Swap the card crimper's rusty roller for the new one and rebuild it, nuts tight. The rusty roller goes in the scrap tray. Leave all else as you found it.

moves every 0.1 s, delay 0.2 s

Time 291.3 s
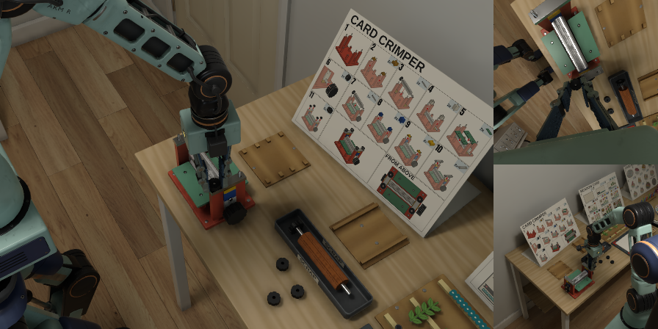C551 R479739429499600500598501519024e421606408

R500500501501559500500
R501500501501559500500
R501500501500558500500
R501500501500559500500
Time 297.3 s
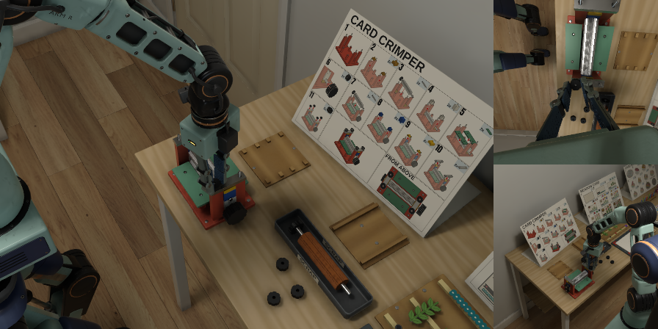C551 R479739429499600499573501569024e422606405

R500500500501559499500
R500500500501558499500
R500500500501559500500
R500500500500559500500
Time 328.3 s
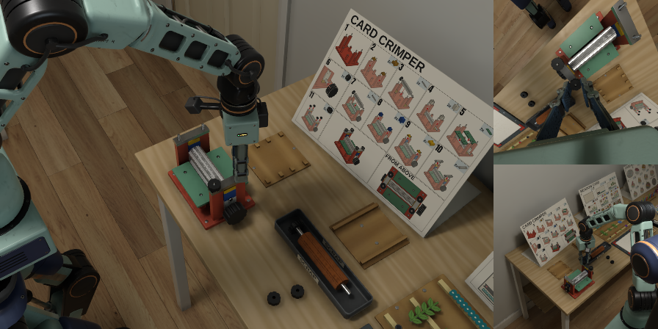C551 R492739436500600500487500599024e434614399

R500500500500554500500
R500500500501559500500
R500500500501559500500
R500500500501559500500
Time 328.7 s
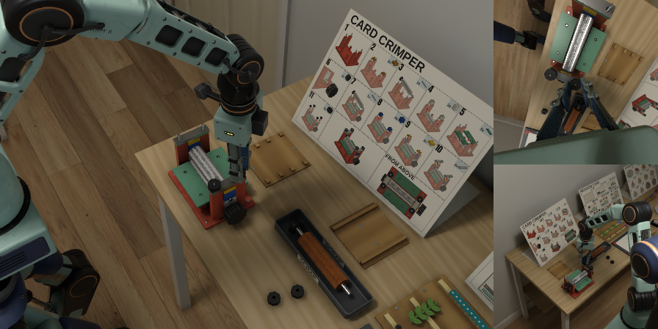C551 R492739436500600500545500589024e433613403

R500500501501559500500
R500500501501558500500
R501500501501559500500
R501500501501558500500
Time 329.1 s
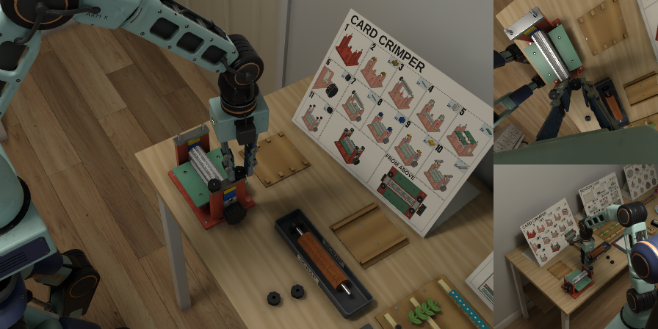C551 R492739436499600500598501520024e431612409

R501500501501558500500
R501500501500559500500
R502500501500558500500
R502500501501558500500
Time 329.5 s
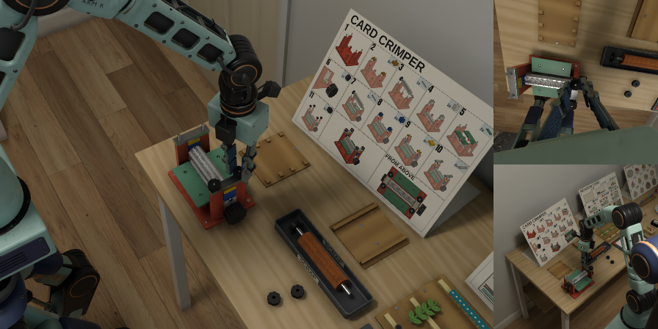C551 R491739436499600500576500435024e429611416

R502500501501559500500
R502500501501557500500
R502500501501559500500
R502500500501559499500
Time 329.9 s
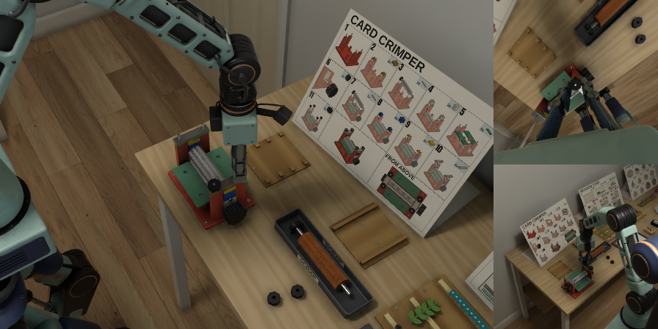C551 R491739436499600500498500400024e427611422

R502500500501558499500
R502500500501559500500
R502500500501558499500
R501501500500558499500
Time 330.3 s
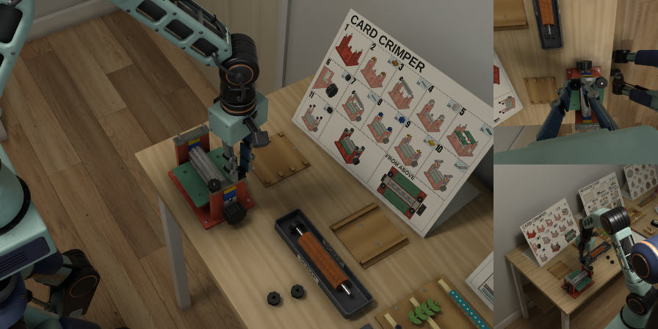C551 R492739436499600500420499440024e425612429

R501501500500559500500
R501501499500558500500
R501501500500544499500
R500501500500522499500
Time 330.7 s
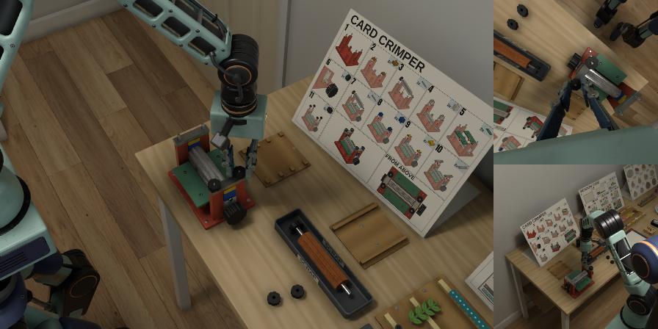C551 R492739436499600500403499524024e424614436

R500501500500505500500
hold
hold
R500501500500500500510
R500501500500500500509
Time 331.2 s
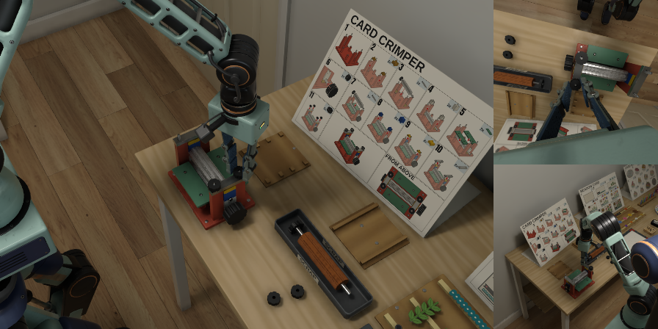C551 R492739436500600500415500552024e423615439

hold
hold
R500499499500486500500
R500499500500462499500
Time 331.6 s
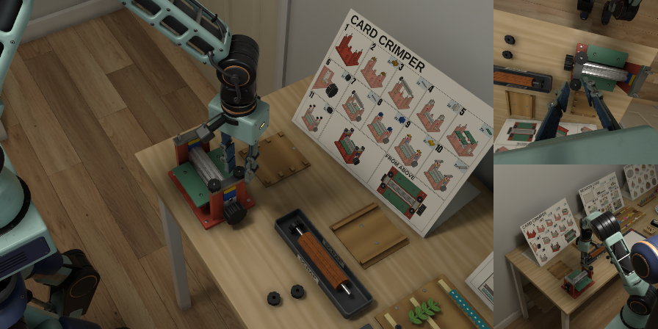C551 R492740436500600500415500552033e423615439

R500500500500446499500
R500500500499442500500
R500500500499441500500
R500499500500441500500
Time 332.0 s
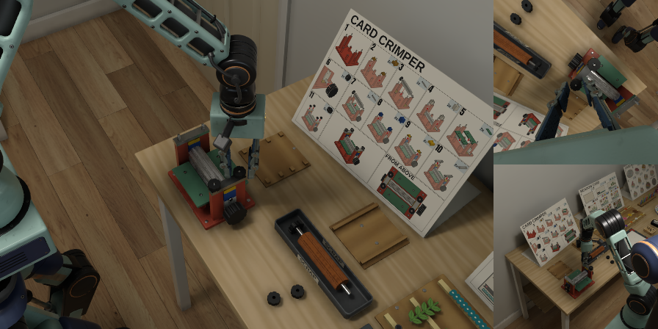C551 R492740436500600500400500495033e423613435

R500499500500442500500
R501500500500442500500
R500500500500442500500
R500500500500441499500
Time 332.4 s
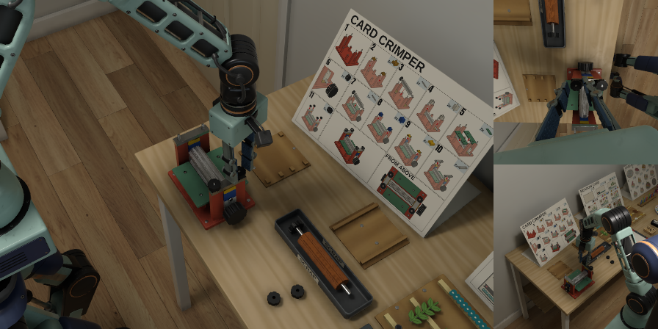C551 R492740436500600500441500419033e425612428

R500500500500442499500
R500500500499442500500
R500500499499441500500
R500500500499442500500
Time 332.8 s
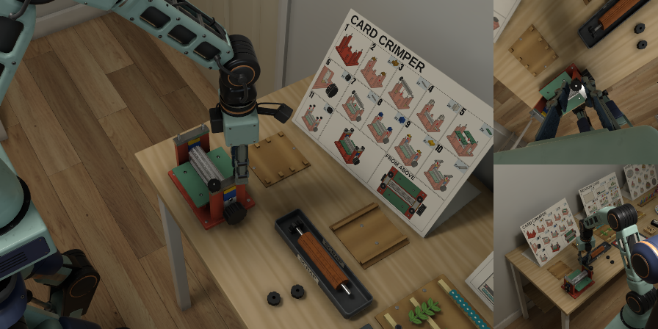C551 R492740436500600500527500404033e427611421

R500500500500442500500
R500500500500443500500
R500500499499441500500
R499501500499442500500
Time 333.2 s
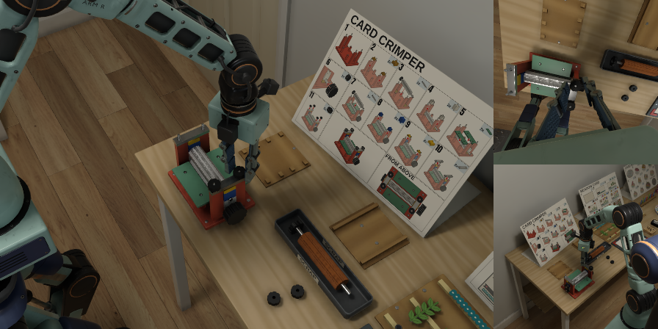C551 R492740436500600500592500462033e429611415

R500501500500442500500
R500500499500443500500
R500499500500442500500
R500500500500441500500
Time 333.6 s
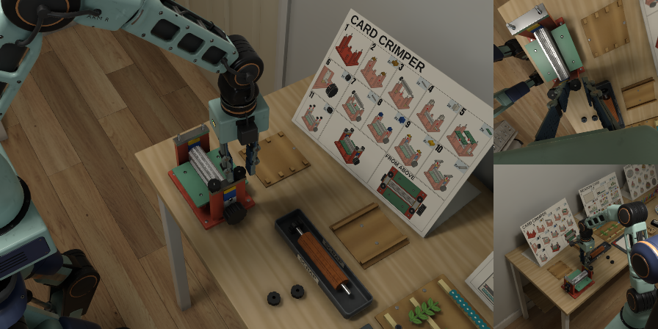C551 R492740436500600500588500548033e431612409

R500501500499443500500
R500501500499442500500
R500500500500454500467
R500500499501479500500
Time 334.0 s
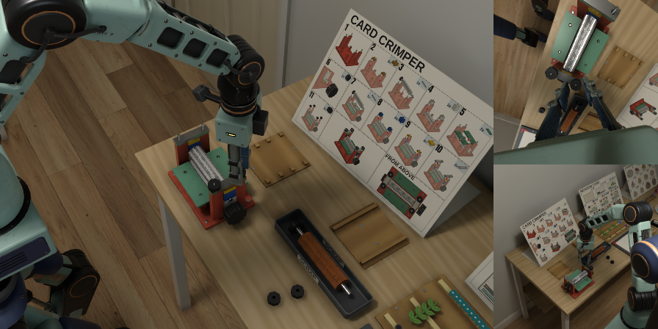C551 R492740436500600499517501598033e434613402

R500500500
hold
hold
hold
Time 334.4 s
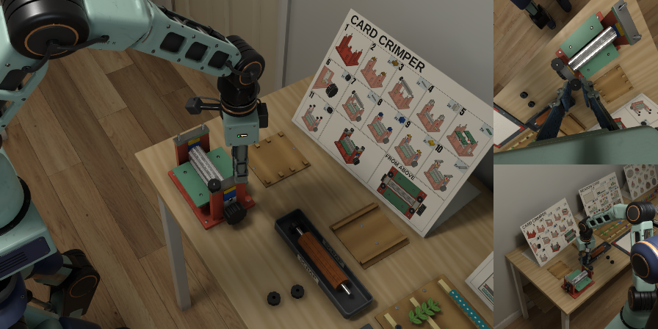C551 R492740436500600500487500599024e435614398

R500500499500514500500
R500500499500538500500
R500500500500554500500
R500500500500558500500
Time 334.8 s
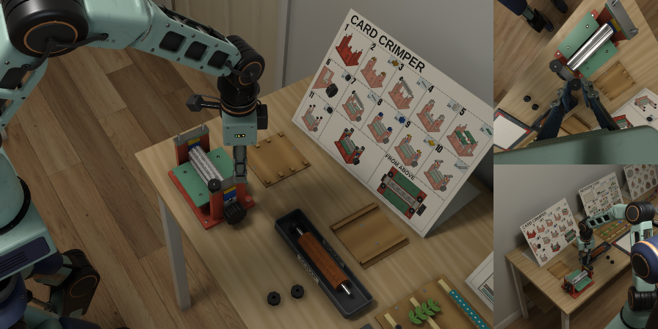C551 R492740436500600500504500600024e435614399

R500500500501558500500
R500500500501558500500
R500500500501559500500
R501500501500559500500
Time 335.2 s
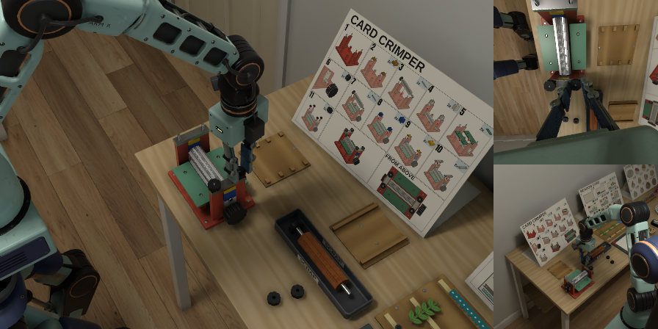C551 R492740436500600500579500561024e432612406

R501500501500559500500
R501500501500559500500
R501500501501557500500
R501500501501559500500
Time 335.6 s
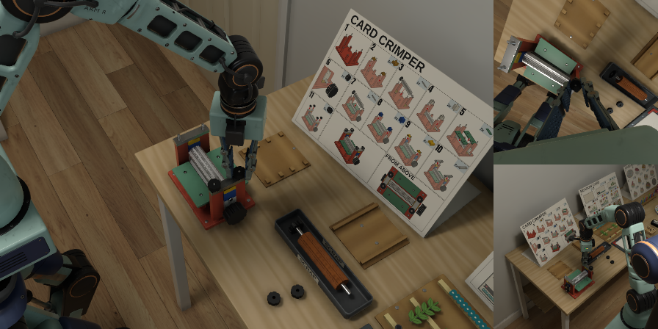C551 R492740436500600500597500476024e430611412

R501500501501559500500
R502500501501559500500
R502500501501558500500
R502500501501559500500
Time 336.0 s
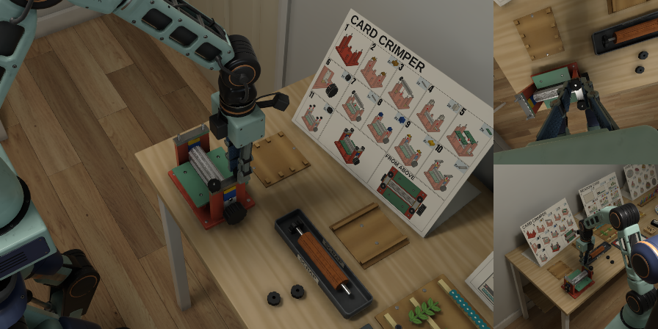C551 R491740436500600500542500409024e428611419

R502500501501559500500
R502500501501559500500
R502500500501558499500
R502500500501558499500
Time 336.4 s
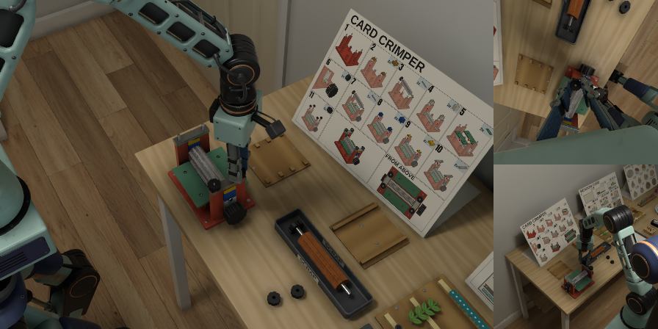C551 R492740436499600499454499411024e426612426

R501500500501558499500
R501500500501558499500
R501500500501559499500
R501500500500558500500
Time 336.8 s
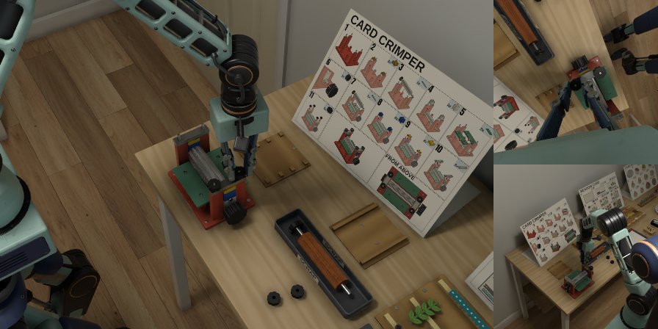C551 R492740436499600500402499480024e425613432

R501500500500544500500
R501500500500520500500
R500500501500506500500
hold
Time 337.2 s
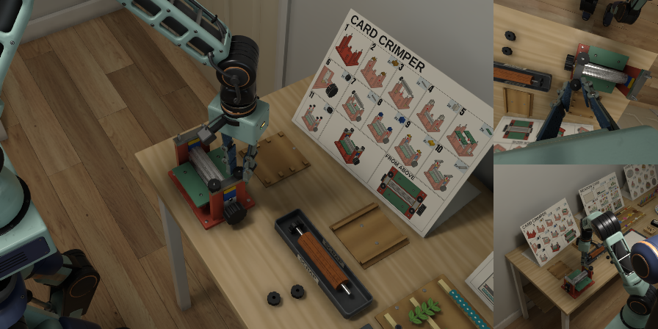C551 R492740436500600500414500551024e423615439

hold
R501500500500499500510
R501500500500499500509
R500500500
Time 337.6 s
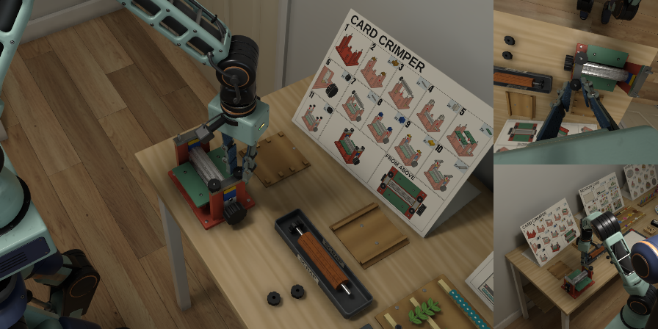C551 R492740436500600500415500553024e423615439

hold
R499500500500486500500
R500500500499462500500
R500500500499446500500
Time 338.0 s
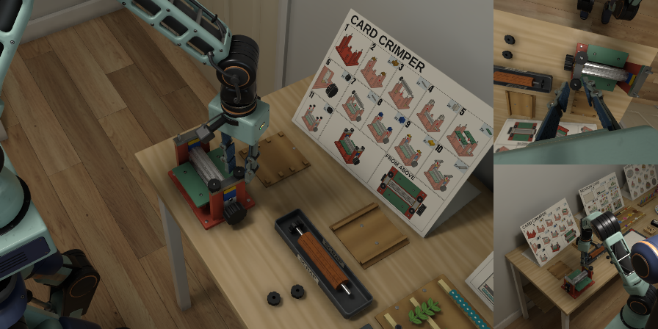C551 R492740436500600500413500550033e423615439

R500500500500442499500
R500500500500441499500
R500500500500441500500
R500500500500442500500
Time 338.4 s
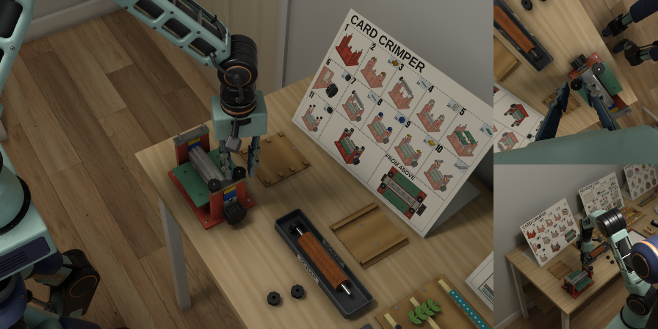C551 R492740436500600500404500473033e424613433

R500500500500442500500
R500499500499442500500
R501499500499442500500
R500500500500442500500
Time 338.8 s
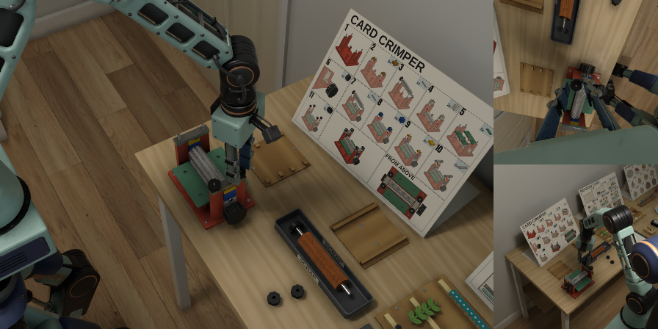C551 R492740436500600500461500408033e426612426

R500500499500441500500
R499500499500442500500
R500500500500442500500
R500501500499441500500
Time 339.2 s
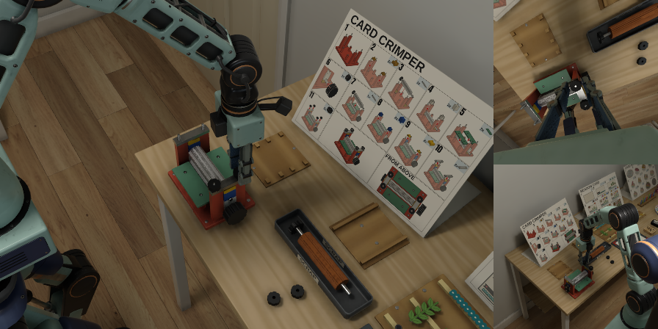C551 R492740436500600500547500412033e428611420

R500501500499442499500
R500500500500441500500
R500499499500441500500
R500500500500442500500
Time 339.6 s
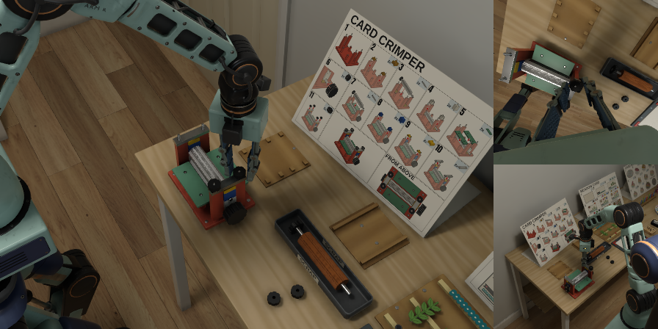C551 R492740436500600500598500482033e430611414

R499501500499442500500
R500500500499441500500
R500500500500441500500
R500500500500441500500
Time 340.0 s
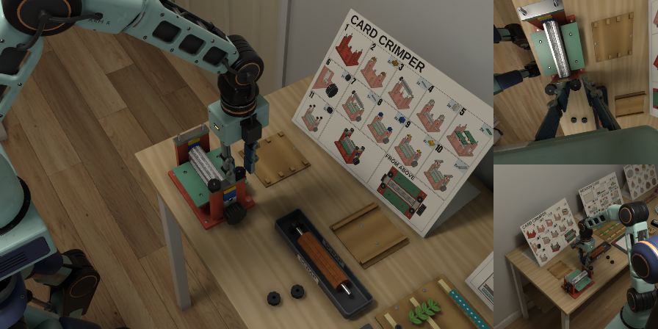C551 R492740436500600499576501566033e432612407

R500500500500442500500
R500500500500454500467
R500500499500480500500
R500500500500495500500
